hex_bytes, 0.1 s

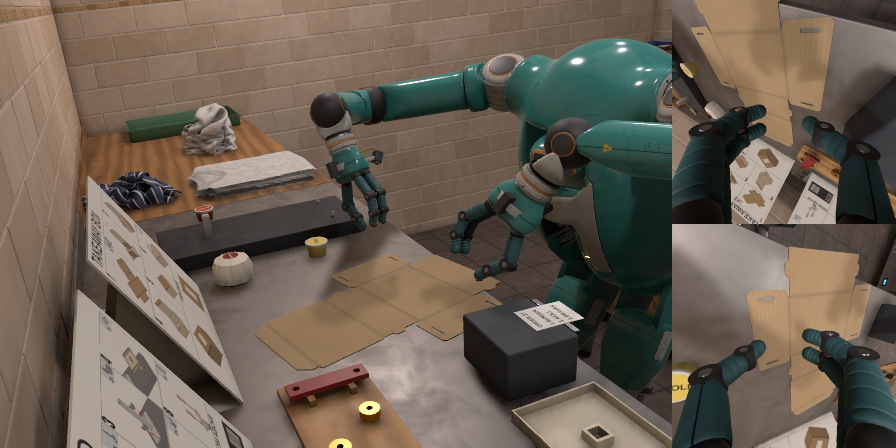R 23 446 1161, 26 89 -37, 51 -45 -73, 40, tips 0 -29 145, 12 28 146, -12 28 146. L 176 427 903, -56 80 22, 36 48 -80, 39, tips 0 29 145, 12 -27 146, -12 -27 146. Base. Camera 542, -3 36 93, 100 10 0

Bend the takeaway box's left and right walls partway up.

800800800800800800ADF80080080080080080080080080086F8318097D986C7E1AE9800800800800800800800800800800800800
